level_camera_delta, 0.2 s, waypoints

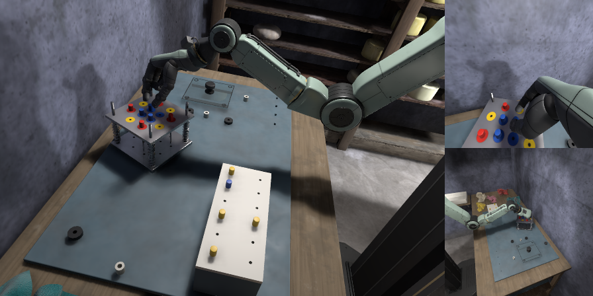R -141 456 704, -35 85 -40, -72 3 69, 8, tips 19 37 149, 21 75 150, 8 53 89, -13 49 79. Base. Camera 1493, 8 66 75, 99 -12 0

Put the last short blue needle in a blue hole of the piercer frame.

R510477486505496498500t500499500i500500500m500500500r500500500 B500500500
